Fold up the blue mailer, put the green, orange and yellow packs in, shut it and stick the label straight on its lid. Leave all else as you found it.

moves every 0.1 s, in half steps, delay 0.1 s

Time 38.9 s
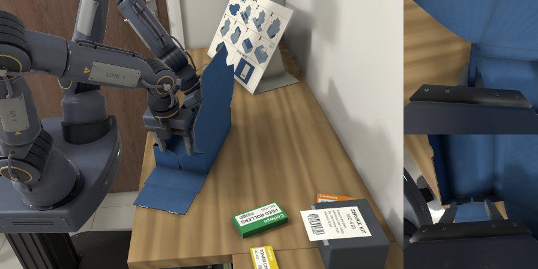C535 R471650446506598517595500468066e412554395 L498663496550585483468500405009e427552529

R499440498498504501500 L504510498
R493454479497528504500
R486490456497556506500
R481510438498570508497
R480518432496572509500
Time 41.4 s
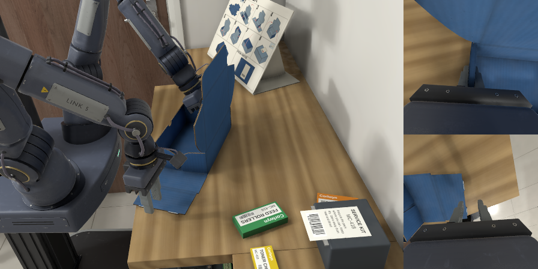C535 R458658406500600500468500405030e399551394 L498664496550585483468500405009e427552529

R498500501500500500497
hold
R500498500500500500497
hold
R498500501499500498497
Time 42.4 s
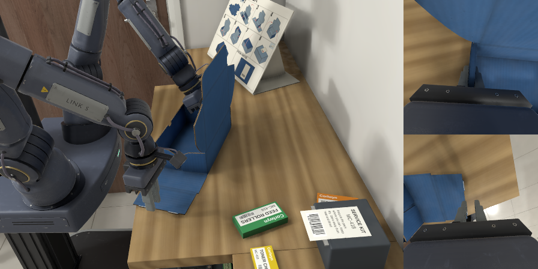C535 R458658406500600500468500405015e399551394 L498664496550585483468500405009e427552529

R500500500500500500497
R498500501
R498500501500500500497
hold
R500498500500500500497
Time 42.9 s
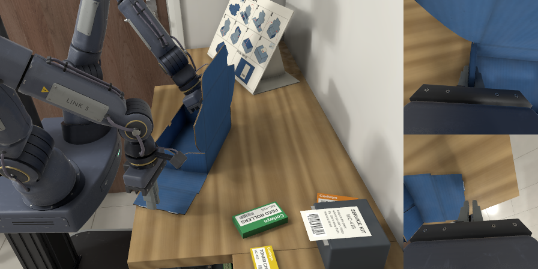C535 R458659406500600500468500405008e399551394 L498664496550585483468500405009e427552529

hold
hold
R497512499
R496526500
R496532502
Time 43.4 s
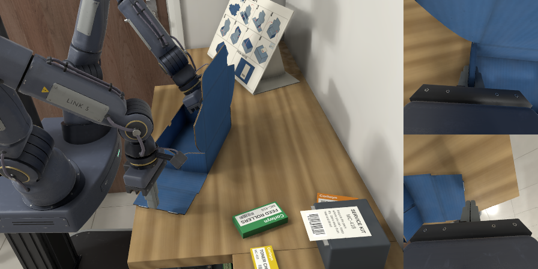C535 R458660406500600500468500405000e400551394 L498664496550585483468500405009e427552529

R498532505
R500524504
R500516504
R503506510
R504500516
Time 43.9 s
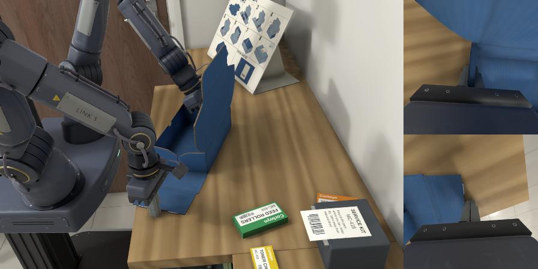C535 R458667407500600500468500405000e405552393 L498664496550585483468500405009e427552529

R503500514
R500498509
R500488509
R501474511
R504462516502500499500
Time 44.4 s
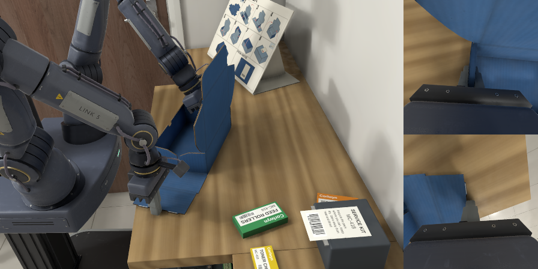C535 R459665408500600499468499405000e404552394 L498664496550585483468500405009e427552530

R507454521
R509452529
R510456531
R502474508
R491494480
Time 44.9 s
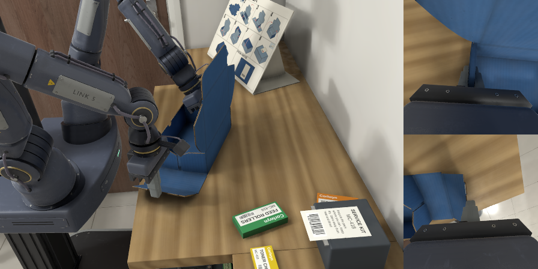C535 R460654413500600499468499405000e399550395 L498664496550585483468500405009e427552530

R488522465
R489544470
R494552485
R499550498e536512487
R502532512
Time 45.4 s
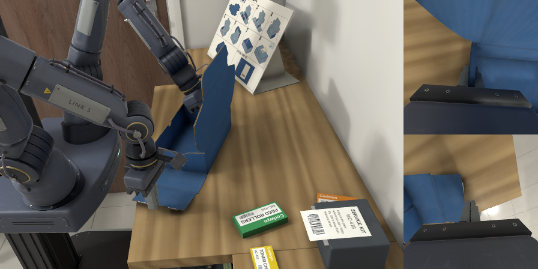C535 R458664407500600500468500405000e403552393 L498664496550585483468500405009e427552529

R503508519
R506482520504500498500
R505464518510500497500
R507458526519500492500
R509462534527500490500
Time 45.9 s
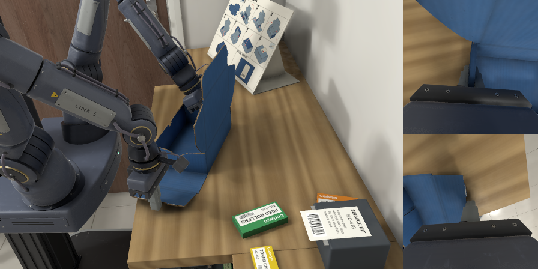C535 R459661410501600504468505405000e400551393 L498664496550585483468500405009e427552530

R514470543533500489500
R516482551531498490500
R516492548525498491500
R513492541516500492500
R513480534501502493500
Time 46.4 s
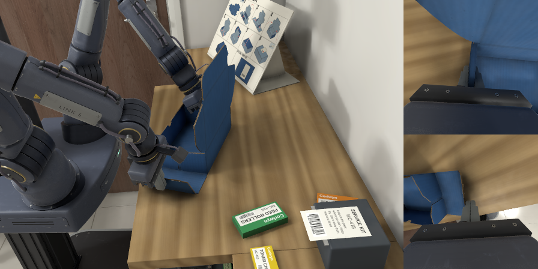C535 R463655421510595529470530410000e397551392 L498664496550585483468500405009e427552530

R516464530489504492500
R522454538481504490500
R526454545478504489540
R531460549478504489540
R534468555478504489540
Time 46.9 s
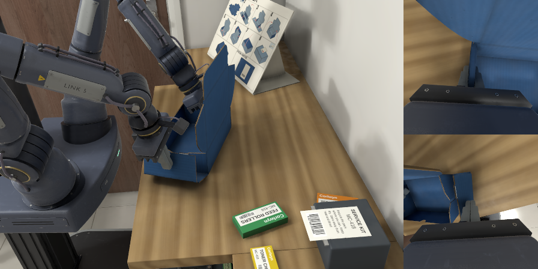C535 R468646431518597515469520407000e396550395 L498664496550585484469500405009e427552529

R533478557476504488540
R529488550478502489540
R519494531487502493535
hold
hold
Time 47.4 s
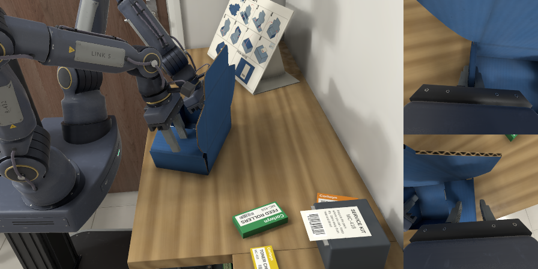C535 R474642442525597499468507406055e405550400 L498664496550585484469500405009e427552529

R503502501498500496500
R513516511489500488500
R523532517482502478500
R524540512481502472500
R521544498482502471500
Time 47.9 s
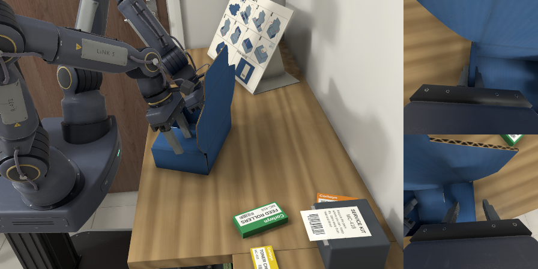C535 R478647445538592489468502405056e410550405 L498664496550585484469500405009e427552529

R515550490486500473500
R510552488491500480484
R503548494496500488500
R500542496
R499524498
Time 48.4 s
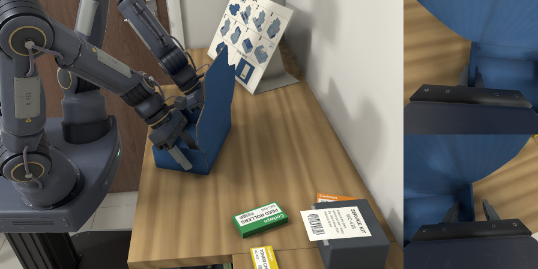C535 R481659443552584483468500405043e419552413 L498664496550585484469500405009e427552529

R496508497
R496502497
R498502496500500500467
hold
hold
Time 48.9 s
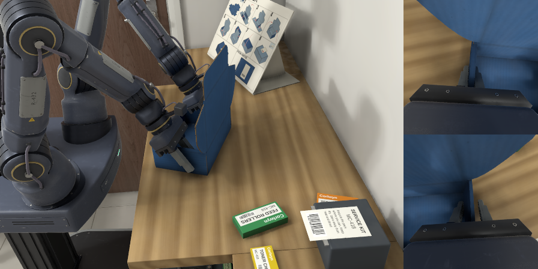C535 R481661444552584484469501405021e420552413 L498664496550585483468500405009e427552529

hold
hold
R499506503
R498512501500500500496
R498512501500500500504
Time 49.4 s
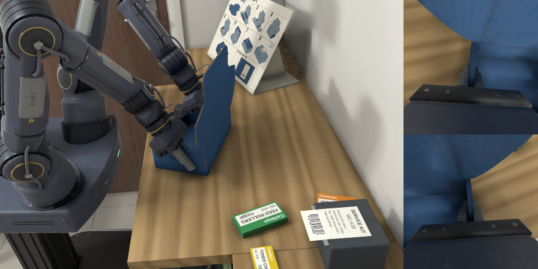C535 R481661442552583483468500405010e420552413 L498664496550585483468500405009e427552529

hold
hold
R499512503499500503504
hold
hold
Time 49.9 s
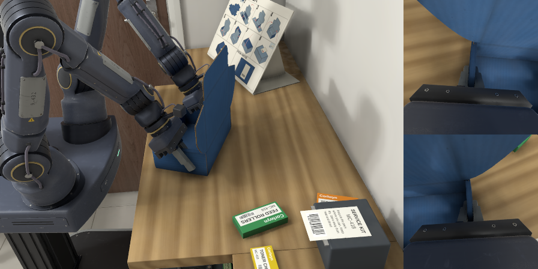C535 R481661442552583482468500405009e420552414 L498664496550585483468500405009e427552529

R498518501501500502508
R500522500
R499528498
R499530498
hold
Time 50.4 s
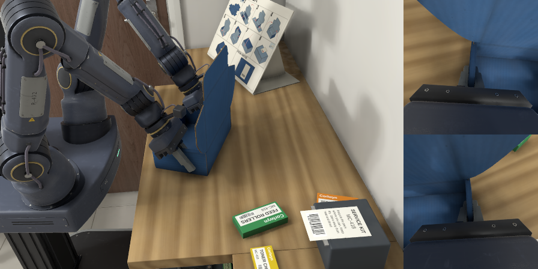C535 R480663442551584483468500405010e421553414 L498664496550585483468500405009e427552529

R501520497
R503518496
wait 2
R503506496497500495510 L504502500500500496510
R502498499497500495520 L504496498500502496520
R504496498 L504494498
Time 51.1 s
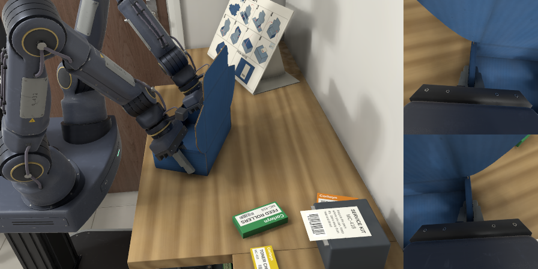C535 R480664442549585483468500405010e421553413 L498663496550585484468500405009e427552529

hold
hold
R500500500 L502498499498500496500
hold
R497496499500500500500 L499496498
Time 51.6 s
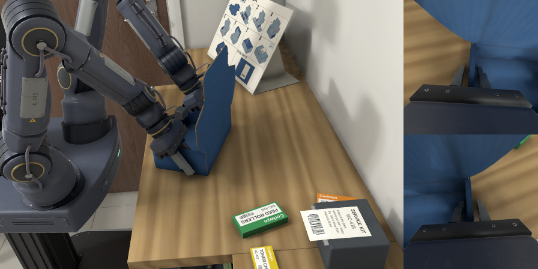C535 R481663442551584483468500405029e421552413 L499663495551584482468500405029e426551528

R488474502503500505500 L490476503503500505500
R477450508503500510500 L479452507504500512500
R468434512505500513500 L468434512506500515500
R465428512505500518500 L463428511507500517500
R462434493506494524536 L468436508507508517540
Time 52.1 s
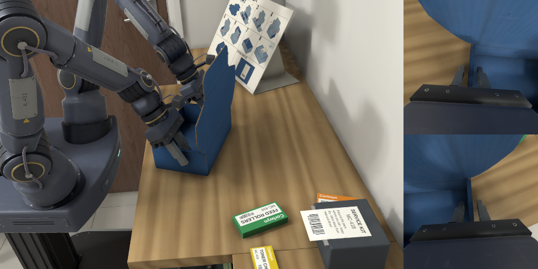C535 R476652444544589485468500405029e409549406 L494652497544589486468500405029e418550543

R459448465506484528500 L477454508506524515540
R460466437505476531500 L487472505506540511540
R460480417504468534500 L492486502506554506540
R464488406505464536500 L496494500506562503540
R470488401504460537500 L496498502505564502540
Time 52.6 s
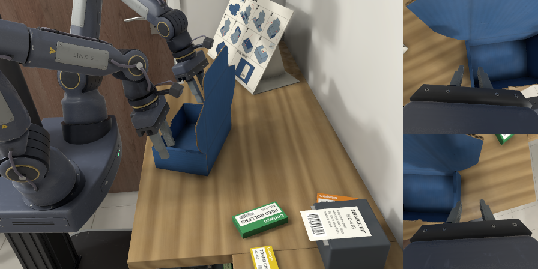C535 R465641430519598496488498401056e392549397 L489642499528594479439501421048e415551550

R496490412503468530500 L496498502505564502540
R538494426500480518500 L496498502505564502531
R571500442500490509500 L496498502505564502500
R588500456 L496500505505564502500
R594500464 L494500506504562503500
